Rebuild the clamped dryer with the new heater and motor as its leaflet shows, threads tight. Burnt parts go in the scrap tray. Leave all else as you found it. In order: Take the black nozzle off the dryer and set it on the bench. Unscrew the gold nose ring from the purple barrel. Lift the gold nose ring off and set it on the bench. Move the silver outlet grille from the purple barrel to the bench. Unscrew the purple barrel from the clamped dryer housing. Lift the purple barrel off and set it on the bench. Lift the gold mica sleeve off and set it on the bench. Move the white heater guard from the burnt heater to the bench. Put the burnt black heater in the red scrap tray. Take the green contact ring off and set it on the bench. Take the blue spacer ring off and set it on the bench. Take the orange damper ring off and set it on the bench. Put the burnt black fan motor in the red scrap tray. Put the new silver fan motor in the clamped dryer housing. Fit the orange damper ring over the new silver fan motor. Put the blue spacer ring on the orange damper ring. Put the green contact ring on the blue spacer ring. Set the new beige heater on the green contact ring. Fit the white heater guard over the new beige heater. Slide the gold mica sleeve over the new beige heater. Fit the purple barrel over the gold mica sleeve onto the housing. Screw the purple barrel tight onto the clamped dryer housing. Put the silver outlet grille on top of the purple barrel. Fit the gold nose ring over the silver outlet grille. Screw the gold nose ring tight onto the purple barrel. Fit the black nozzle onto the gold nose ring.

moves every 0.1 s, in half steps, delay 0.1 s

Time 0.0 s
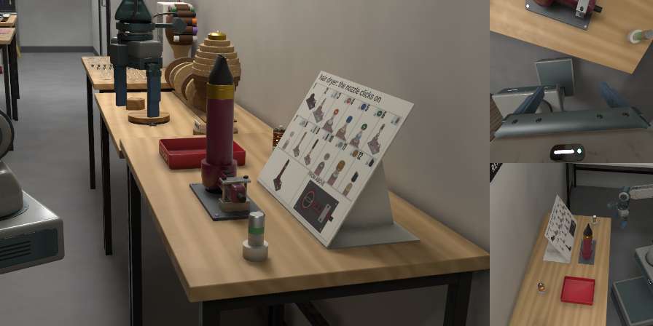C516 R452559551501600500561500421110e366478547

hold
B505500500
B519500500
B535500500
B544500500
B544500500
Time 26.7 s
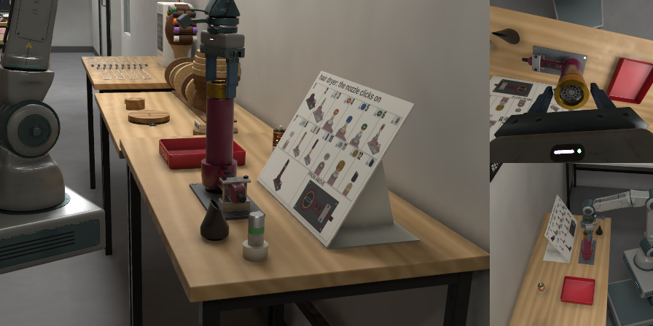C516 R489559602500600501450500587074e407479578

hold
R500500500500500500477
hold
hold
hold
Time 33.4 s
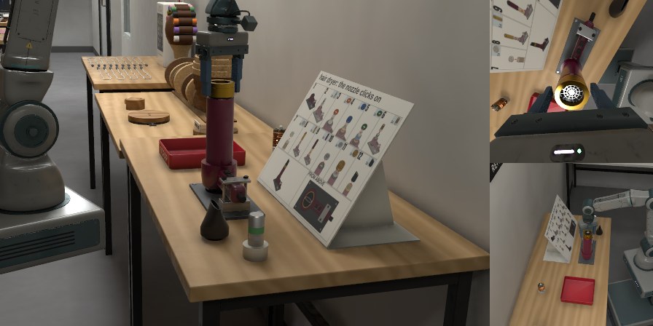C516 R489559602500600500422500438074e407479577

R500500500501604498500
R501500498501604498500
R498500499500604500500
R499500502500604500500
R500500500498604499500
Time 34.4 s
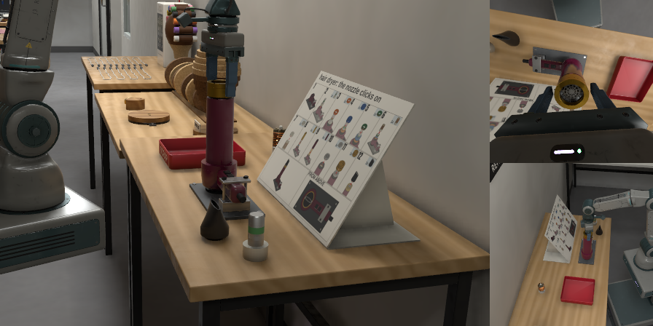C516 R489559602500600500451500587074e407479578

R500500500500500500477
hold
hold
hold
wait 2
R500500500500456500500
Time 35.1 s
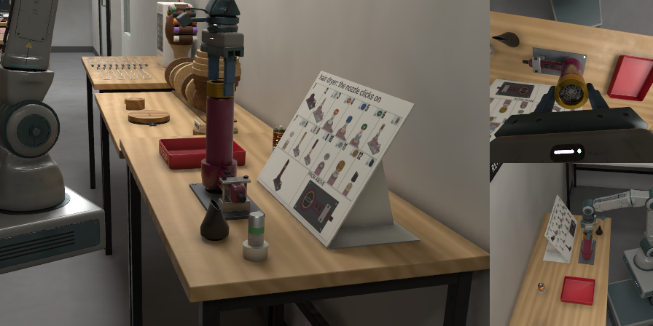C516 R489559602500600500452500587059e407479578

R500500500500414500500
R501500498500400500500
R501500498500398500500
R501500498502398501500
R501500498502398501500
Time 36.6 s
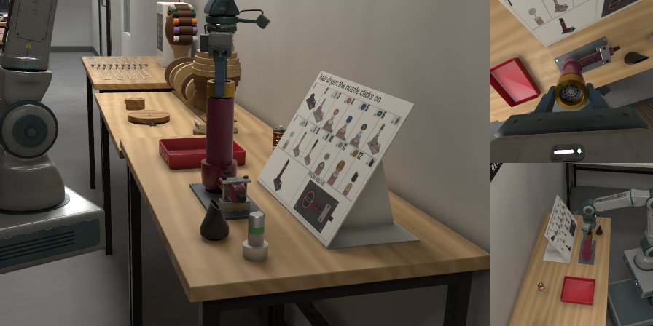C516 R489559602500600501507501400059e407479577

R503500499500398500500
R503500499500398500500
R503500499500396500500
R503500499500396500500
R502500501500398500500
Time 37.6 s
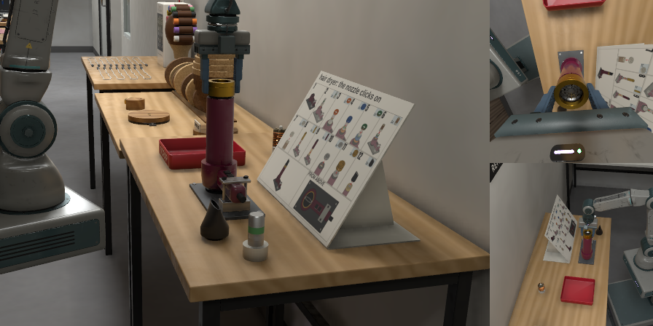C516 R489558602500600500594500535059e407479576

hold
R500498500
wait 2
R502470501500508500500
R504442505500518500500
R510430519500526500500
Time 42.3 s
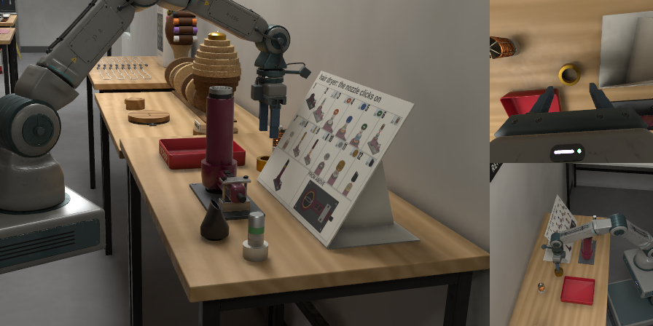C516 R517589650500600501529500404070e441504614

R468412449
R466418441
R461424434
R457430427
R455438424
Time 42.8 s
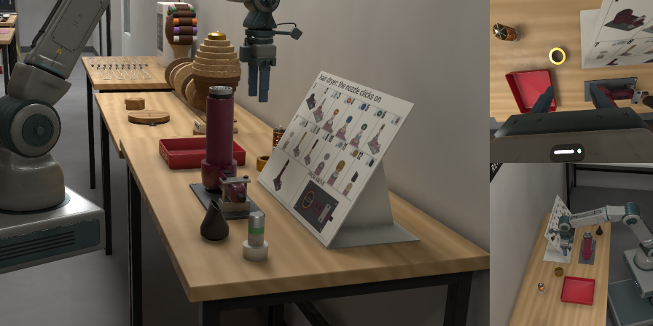C516 R509566636501600501529500404070e429490601

R455446419
R452454415
R449462414
R450478419
R458498430
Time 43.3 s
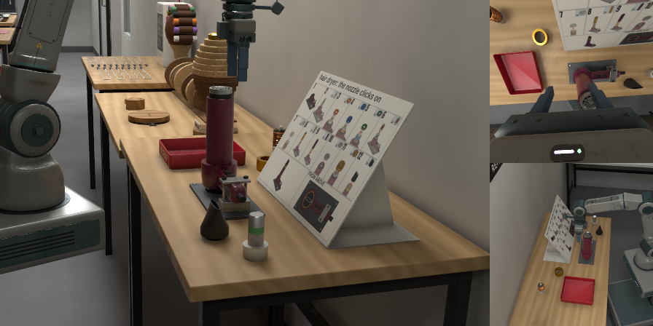C516 R496552613501600501529501404070e413481585

R470518450
R485534474
R496534491
R500522500
R500508500
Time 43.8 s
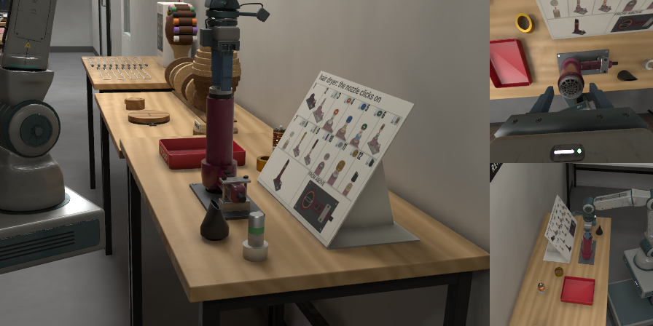C516 R489556602500600500529500404070e406479578

hold
R502500501500500500474
hold
hold
hold
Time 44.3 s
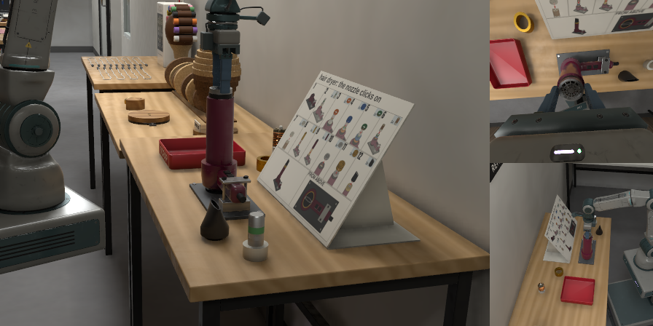C516 R489557602500600500529500404049e407479578

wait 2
R500478500
R502458496
R510462478
R522480455
R537502431
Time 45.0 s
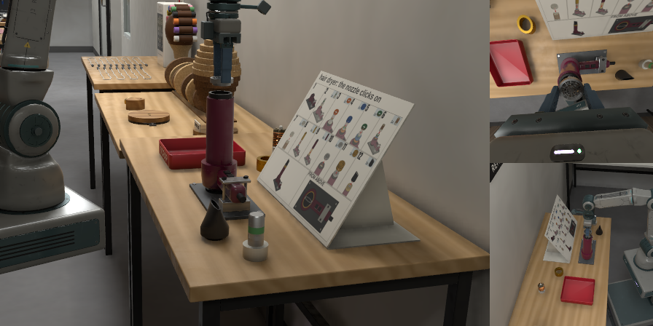C516 R490551600500600500529500404049e406479577

R545520415
R548536410
R548544410
R544552414e555516516
R543560419
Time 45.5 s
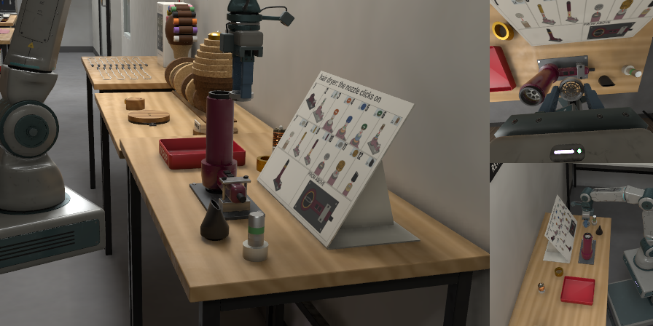C516 R502557578500600500529500404049e415481579

R540568426
R537574427
R532582436
R530588444
R526594452
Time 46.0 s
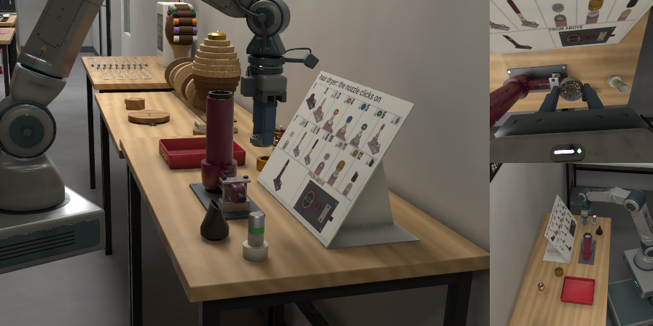C516 R512576558500600500529500404049e433487581

R522598459
R515602472
R510602481
R506586489500500500500
R500564496
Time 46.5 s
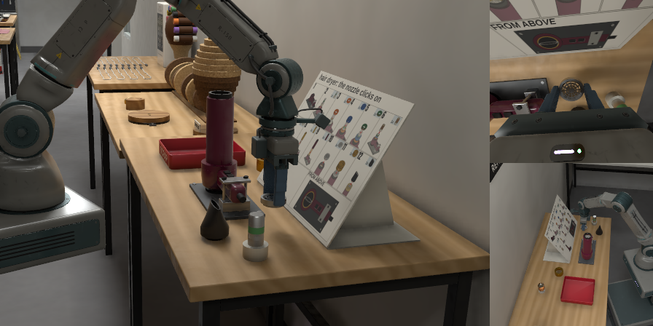C516 R518604548500600500529500404049e450497579

R500538500
R500518500
R500506500
hold
hold
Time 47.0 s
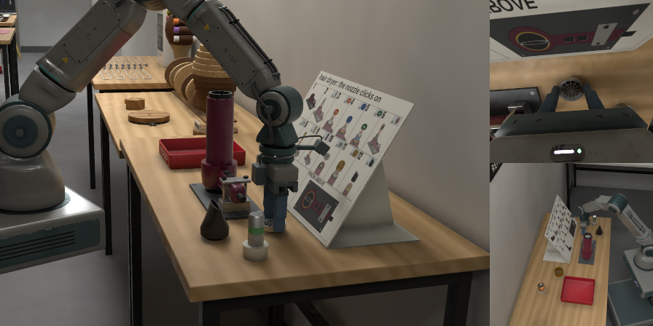C516 R518614548500600500529500404049e455501578

R500500500500500500521
hold
hold
hold
R500494500
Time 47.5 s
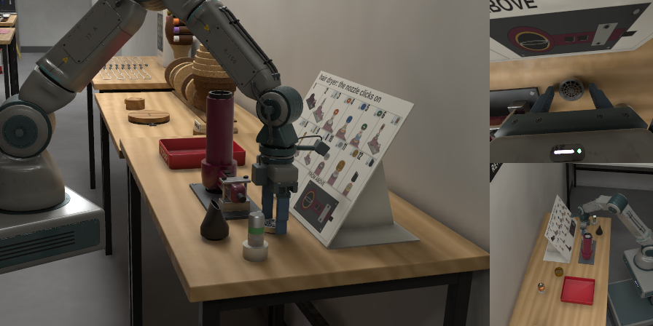C516 R518614548500600500529500404070e455502578

R499472502
R499444502500500500510
R496420507
R493406512
R489400521e448466513
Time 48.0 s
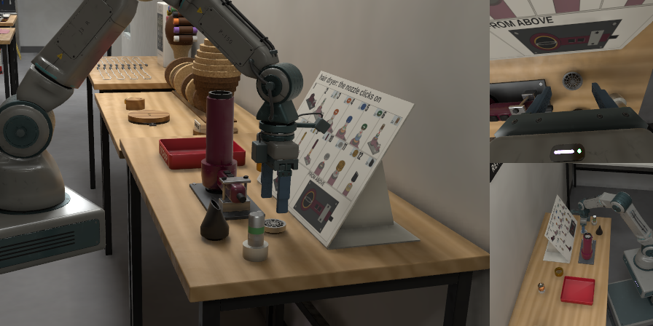C516 R517600549500600500529500404080e449497578

R485402528
R482406538
R476410544
R473416551
R469422558
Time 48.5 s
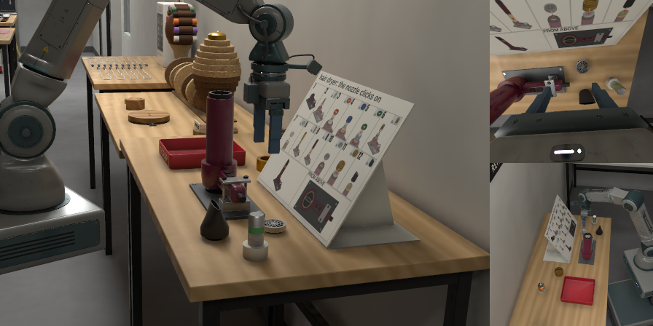C516 R512574559501600500529500404080e434488581

R466428563
R465432570
R463440573
R458446578
R457456581
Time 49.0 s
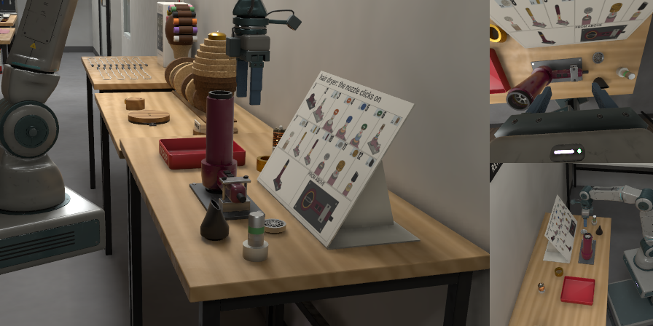C516 R502556577500600500529500404080e417481580

R456466586
R457484584
R457504579
R469530558500500500500
R481550535
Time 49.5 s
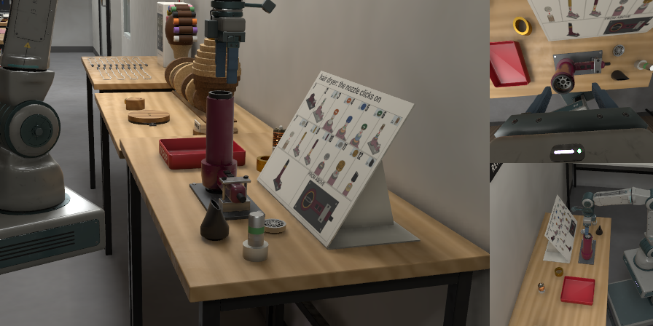C516 R491551599500600500529500404080e407479578

R491574516
R497586505
R500576500
R500554500
R500530500
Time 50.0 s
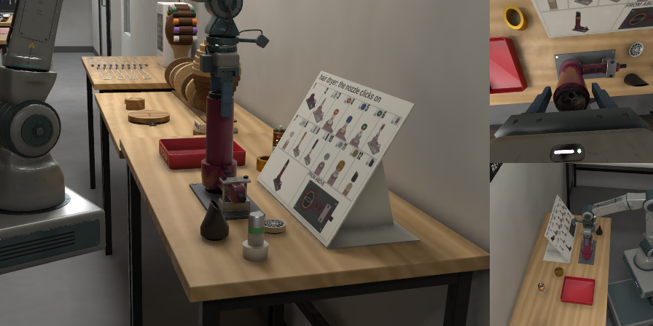C516 R489571602500600500529500404080e409480581

R500514500
hold
hold
R500498500500500500460
R500500500500500500460
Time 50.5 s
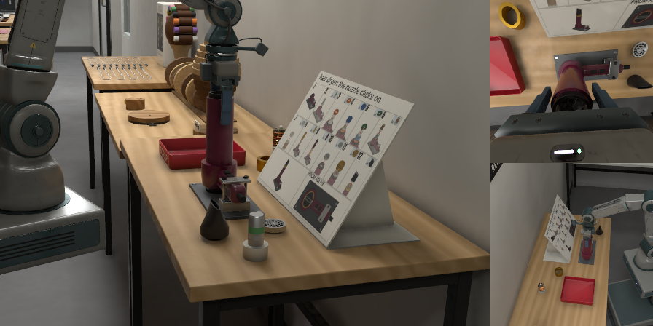C516 R489574602500600500529500404077e411480582

R500500500500500500460
R500500500500500500490
R500500500500500500490
R500500500500500500490
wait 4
R500500500500478500500
R500500500500452500500
R500500500500426500500
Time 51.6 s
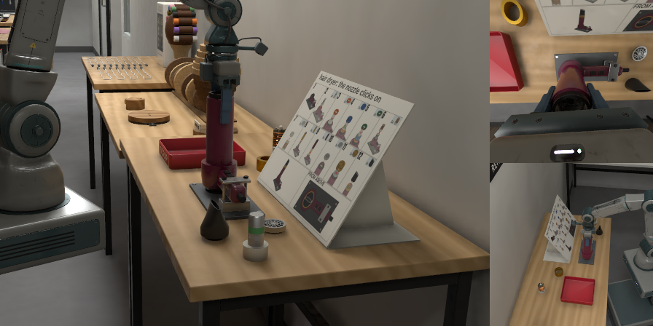C516 R489573602500600500539500408060e411480582

R500500500500406500500
R500500500500398500500
R502500501500398500500
R502500501502398501500
R503500499501398503500
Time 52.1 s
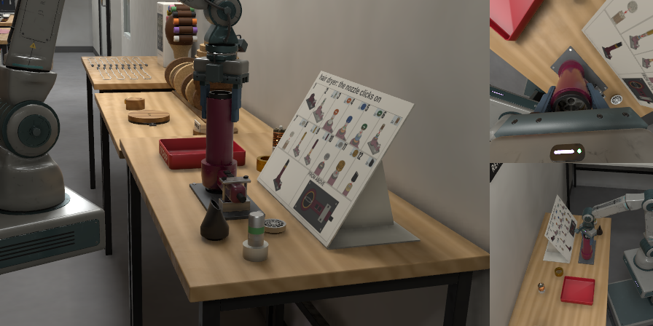C516 R489573602501600500596499470060e411480581

R502500501501398503500
R502500501501398503500
R502500501501398503500
R502500501499398502500
R502500501499398502500
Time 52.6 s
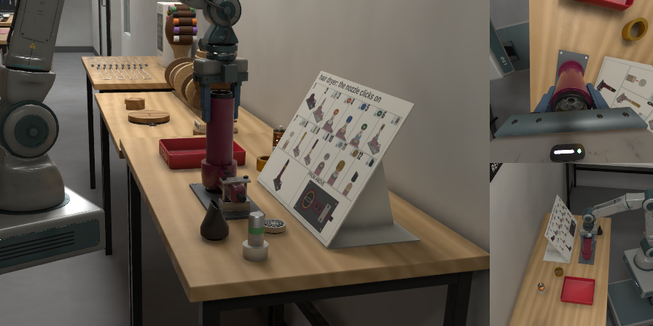C516 R489573602501600500573499568060e411480579

R502500501499398502500
R502500501499398502500
R502500501499406502500
R504500502499440502500
hold
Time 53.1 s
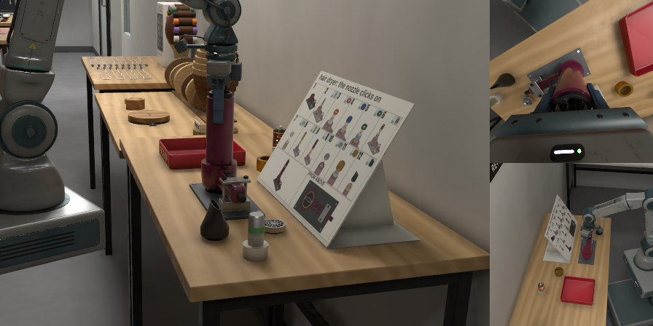C516 R489573602501600501502499600060e411480579

hold
hold
R502500501500500500500
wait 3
R500500500500500500500
hold
hold
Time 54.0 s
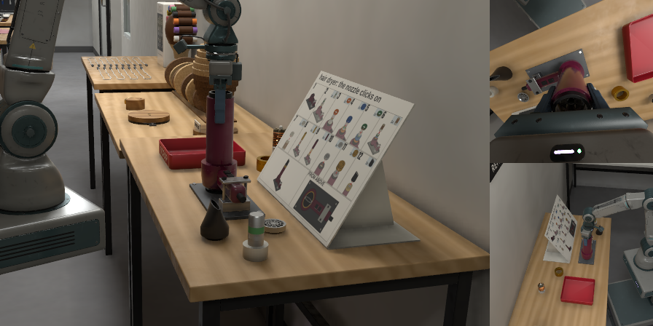C516 R489573602501600501497499600060e411480578

hold
R500500500500500500515
hold
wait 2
R500500500499512502500
R502500501499550502500
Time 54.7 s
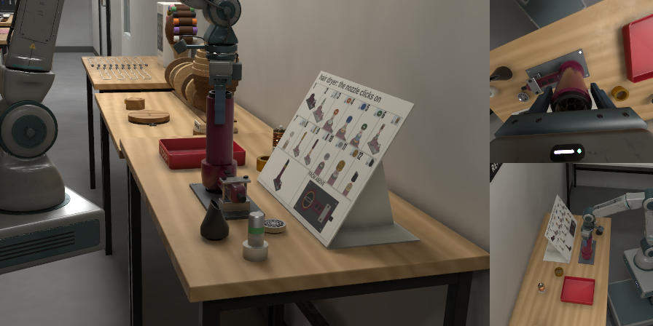C516 R489573602501600501497499600075e411480578

R504500502499586502500
R502500501500600500500
R500500500498602499500
R498500499498604499500
R500500500500604500500
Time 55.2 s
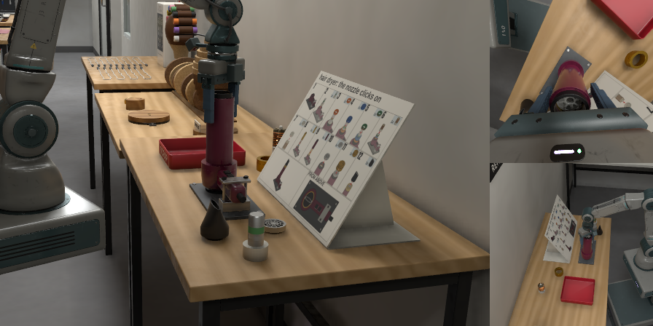C516 R489573602500600500564500577075e411480579

R500500500500604500500
R500500500500604500500
R499500502500604500500
R500500500498604499500
R500500500498604499500
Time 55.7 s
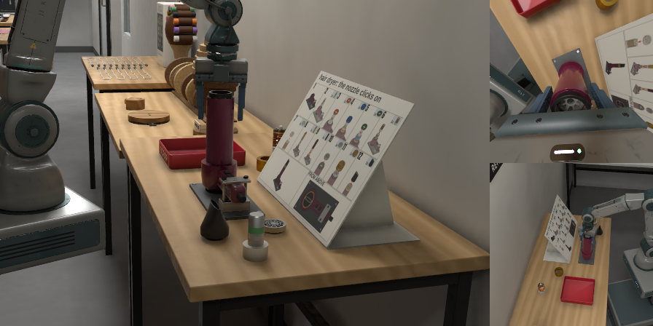C516 R489573602500600501599500489075e411480580

R500500500500604500500
R500500500500604500500
R501500498500604500500
R500500500500604500500
R500500500500604500500
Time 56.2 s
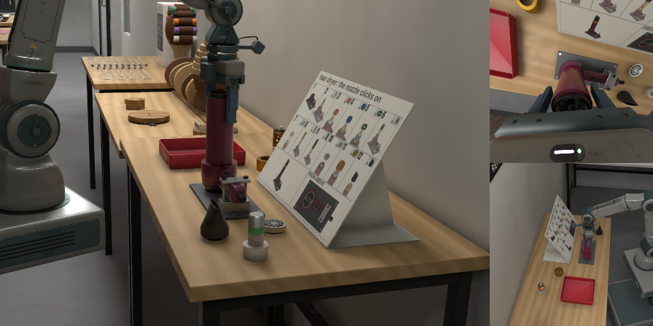C516 R489573602500600500547500412075e411480581

R500500500500604500500
R500500500500604500500
R500500500498604499500
R500500500498604499500
R500500500500602500500
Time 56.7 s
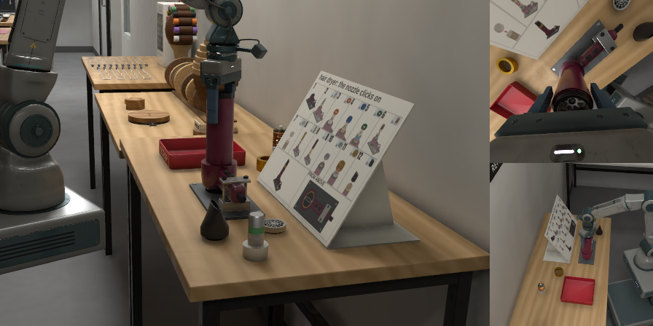C516 R489573602500600500453500412075e411480582

R500500500500604500500
R500500500500604500500
R498500499499604497500
R498500499498604499500
R500498500500604500500
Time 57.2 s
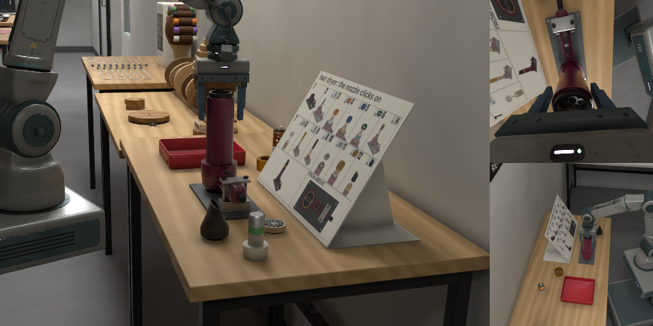C516 R489573602500600500401500489075e410480583

R502500501500604500500
R500500500500604500500e496500512
R500500500498602499500
R500500500498592499500
R500500500500556500500
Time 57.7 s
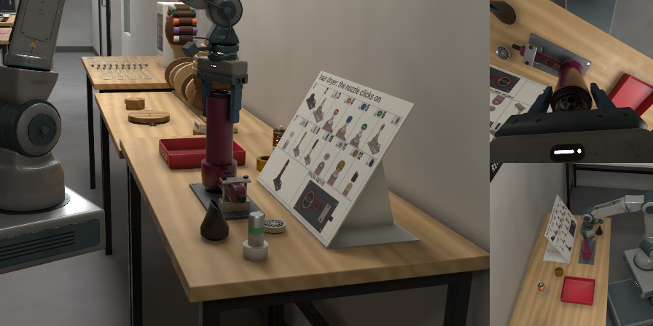C516 R489573602500600500441500581075e410480586

R500500500500520500500
hold
R500500500500500500477
hold
hold
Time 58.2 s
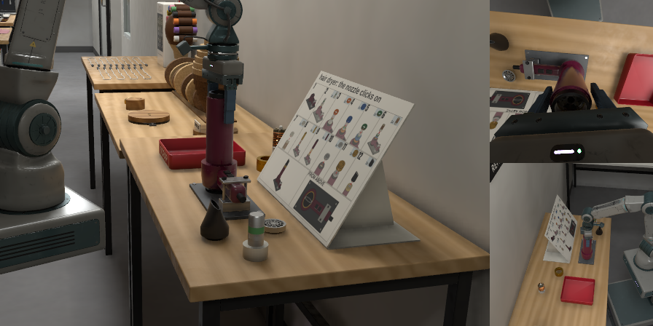C516 R489573602500600500456500590063e410480586

hold
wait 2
R500500500500452500500
R500500500500406500500
R500500500500390500500
R500500500502390501500
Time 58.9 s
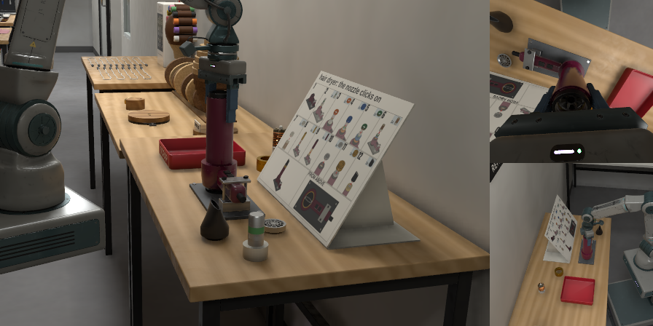C516 R489573602500600500428500570060e410480585

R500500500502390501500
R500500500502388501500
R500500500502388501500
R501500498501388503500
R501500498501388503500
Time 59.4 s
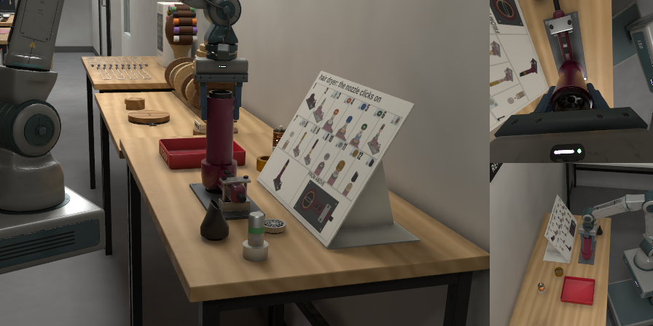C516 R489573602501600500404501474060e410480583

R503500499501390503500
R503500499501390503500
R503500499501388503500
R504500502500388504500
R504500502498388504500
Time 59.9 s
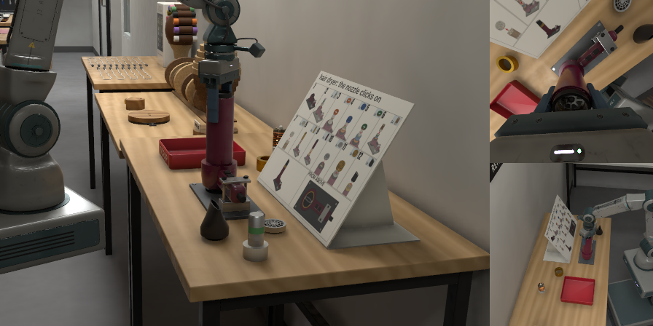C516 R489573602501600501474501403060e410480581

R504500502498388504500
R504500502498390504500
R504500502498390504500
R504500502499388502500
R504500502497388501500
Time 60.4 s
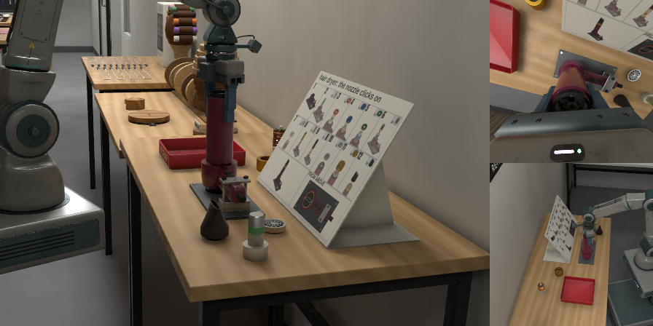C516 R489573602501600501570500429060e410480580

R503500504497388501500
R503500504497388501500
R503500504497388501500
R503500504497388501500
R500500504497388501500
